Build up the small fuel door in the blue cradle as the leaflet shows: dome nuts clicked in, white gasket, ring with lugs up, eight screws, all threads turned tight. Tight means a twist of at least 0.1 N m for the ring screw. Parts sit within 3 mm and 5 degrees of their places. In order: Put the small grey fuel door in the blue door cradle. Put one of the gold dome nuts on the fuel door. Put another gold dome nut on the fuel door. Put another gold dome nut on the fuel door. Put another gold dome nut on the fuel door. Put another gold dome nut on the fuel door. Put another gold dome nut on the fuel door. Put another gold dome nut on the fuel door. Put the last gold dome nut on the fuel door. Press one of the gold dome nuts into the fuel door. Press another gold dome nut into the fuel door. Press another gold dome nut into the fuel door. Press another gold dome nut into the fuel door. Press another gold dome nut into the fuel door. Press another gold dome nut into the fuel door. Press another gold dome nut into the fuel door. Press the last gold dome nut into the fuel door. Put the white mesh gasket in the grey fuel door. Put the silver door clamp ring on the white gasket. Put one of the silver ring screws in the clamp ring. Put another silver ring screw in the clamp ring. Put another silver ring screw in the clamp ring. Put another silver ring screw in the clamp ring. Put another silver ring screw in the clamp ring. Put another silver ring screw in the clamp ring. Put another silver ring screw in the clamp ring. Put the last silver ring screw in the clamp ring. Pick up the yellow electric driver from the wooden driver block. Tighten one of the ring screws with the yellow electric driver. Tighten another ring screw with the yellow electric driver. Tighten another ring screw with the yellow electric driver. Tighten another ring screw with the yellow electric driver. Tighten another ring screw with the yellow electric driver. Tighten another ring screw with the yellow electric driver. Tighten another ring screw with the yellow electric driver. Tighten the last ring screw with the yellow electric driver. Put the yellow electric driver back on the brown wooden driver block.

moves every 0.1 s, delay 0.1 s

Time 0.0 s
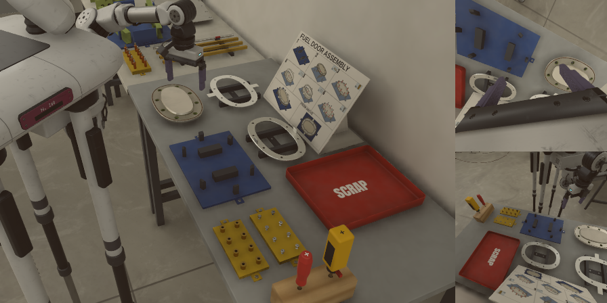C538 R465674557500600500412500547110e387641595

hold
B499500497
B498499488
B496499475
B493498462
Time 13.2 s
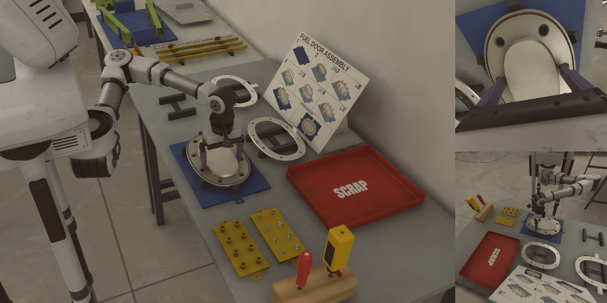C538 R494721518500600501409500458110e414659559

R505489473500489500460
R507494464500485500500
R508498460499483500500
R508500459499483499460
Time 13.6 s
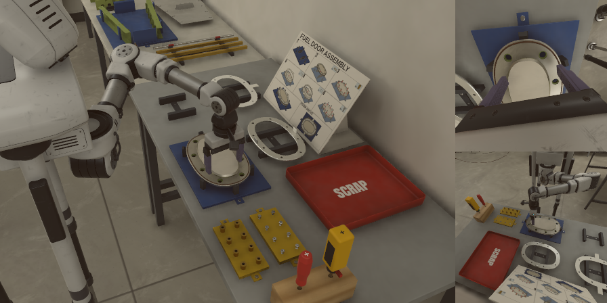C538 R497718504499600501420500441086e425653556

R508501459500483499460
R508500459500482500460
R508500459499482500471e536501489
R508500460499483500500e538510490
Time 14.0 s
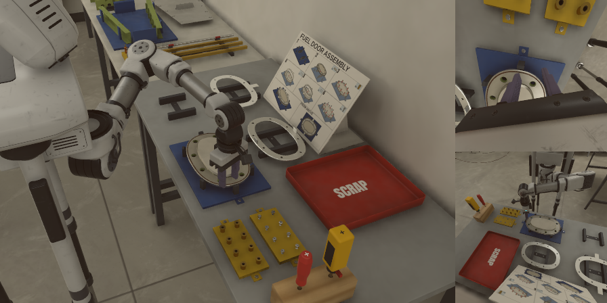C538 R500718486500600501438500422029e439650551

R508500460499483500500e537505486
R508500459500482499500e535495481
R507500460500482499500e535500480
R507501465500484500500e534510483
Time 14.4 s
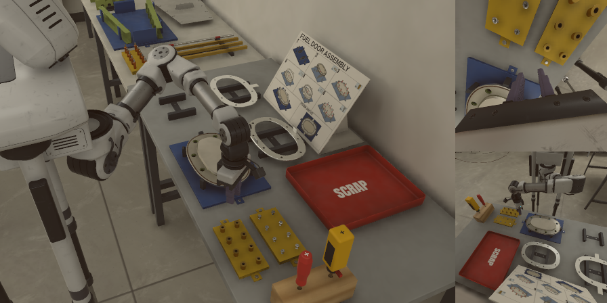C538 R504718469500600501460501408028e455650544

R506504471499485500500e527508485
R504509480499491500500e518504488
R502512488500497500500e511503493
R501509495e506504497
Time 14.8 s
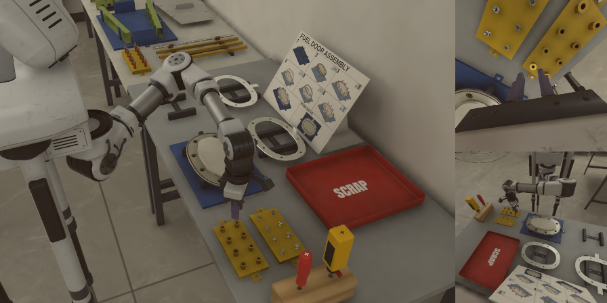C538 R506722460500600500473500404028e464653539

hold
hold
hold
R500508500
R500516500
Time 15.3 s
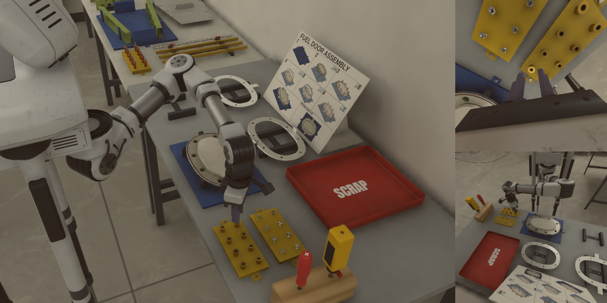C538 R506723459500600500473500404028e465654539

R500517500
R499513500
R500507500
hold
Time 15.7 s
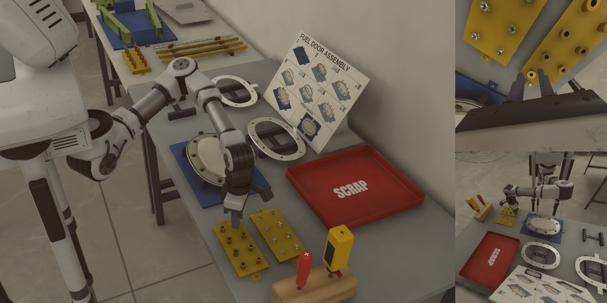C538 R505729459500600500473500404028e466657539

hold
R500500500500500500472
hold
hold
hold
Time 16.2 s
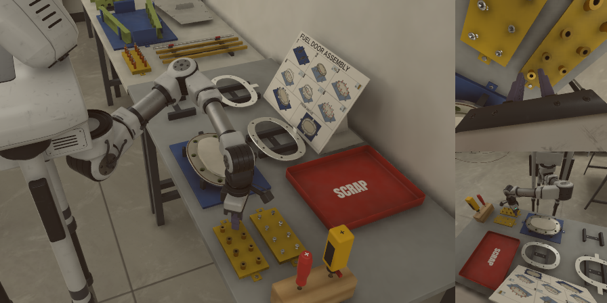C538 R506729459500600500473500404017e466657539

hold
hold
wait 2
R500490500
R500479501
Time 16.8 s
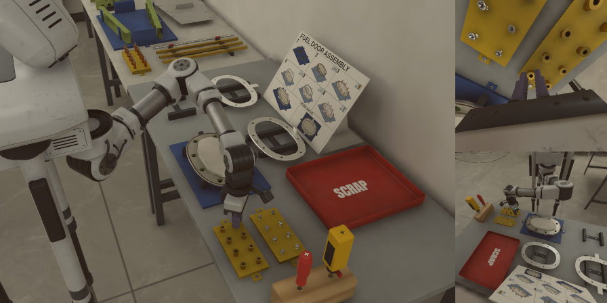C538 R506728459500600500473500404016e466656539

R500467506
R501461513
R502471529
R504487544
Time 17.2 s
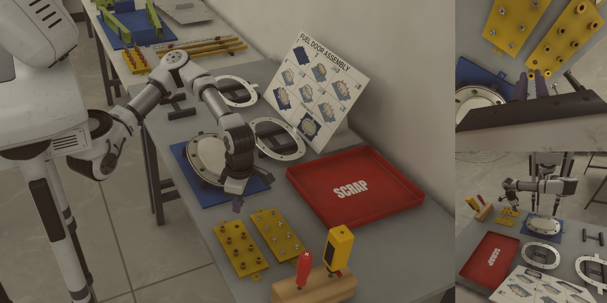C538 R506714466500600500473500404016e459650542

R505497551
R505499552
R505500552
R505501552
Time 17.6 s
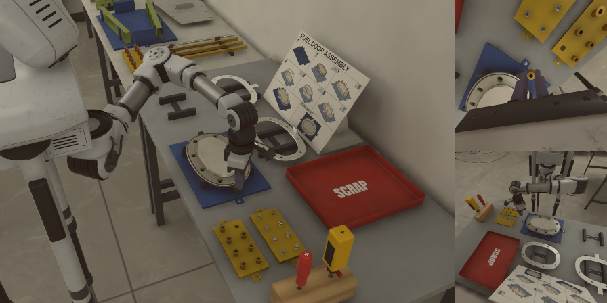C538 R508713488500600500473500404016e444653551

R504503548
R504505541e479510510
R503510526e488511507
R502513513
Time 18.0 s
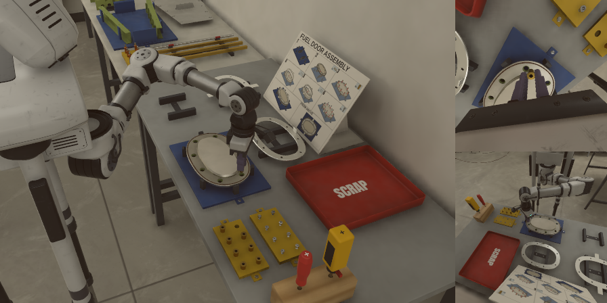C538 R509716505500600500473500404016e435658555

R501509504
R500504501
hold
hold
